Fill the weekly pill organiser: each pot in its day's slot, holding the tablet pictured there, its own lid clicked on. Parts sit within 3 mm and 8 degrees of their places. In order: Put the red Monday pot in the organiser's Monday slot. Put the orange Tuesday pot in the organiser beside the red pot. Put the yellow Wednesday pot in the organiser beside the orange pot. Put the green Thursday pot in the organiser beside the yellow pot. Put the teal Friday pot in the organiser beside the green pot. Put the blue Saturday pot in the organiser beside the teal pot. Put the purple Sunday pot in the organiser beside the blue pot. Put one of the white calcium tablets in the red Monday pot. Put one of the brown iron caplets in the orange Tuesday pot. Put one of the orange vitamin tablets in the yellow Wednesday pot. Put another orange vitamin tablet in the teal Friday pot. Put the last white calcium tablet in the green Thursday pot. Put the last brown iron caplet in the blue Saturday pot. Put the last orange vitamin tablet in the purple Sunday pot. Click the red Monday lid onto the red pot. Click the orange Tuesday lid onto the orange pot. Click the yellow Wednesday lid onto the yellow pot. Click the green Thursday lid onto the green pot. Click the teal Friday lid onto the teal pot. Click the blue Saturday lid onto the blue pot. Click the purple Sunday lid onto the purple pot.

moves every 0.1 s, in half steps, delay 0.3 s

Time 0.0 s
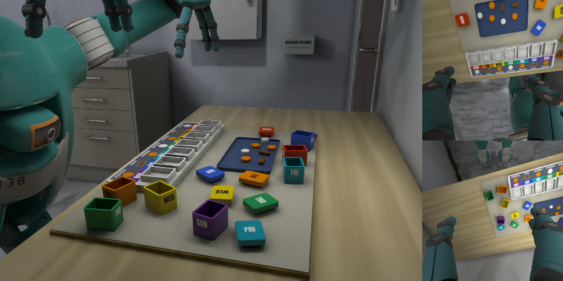C520 R457502373500600499547500588126t500425646i512574647m488574647e413463317 L491519461500600500454500411126t500575645i512426647m488426647e473490527

hold
B496500494
B487499480
B475498462
B464498448
B459498440
B459498440
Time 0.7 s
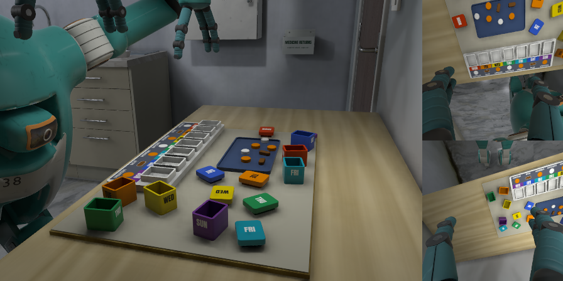C520 R453502371500600499550501586126t500425646i512574647m488574647e408463317 L490519458499600500451500413126t500575645i512426647m488426647e473490525

B465498447
B475499462
B488499480
hold
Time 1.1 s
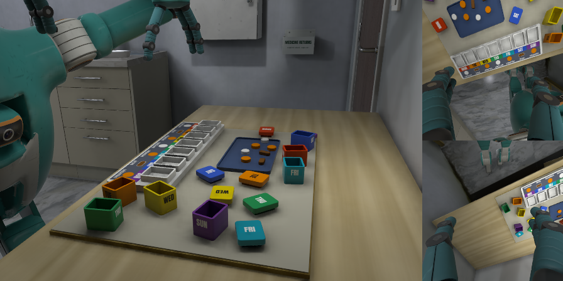C520 R426502367500600499564500577126t500425646i512574647m488574647e375463321 L478519447500600500436500423126t500575645i512426647m488426647e474490516

hold
hold
hold
hold
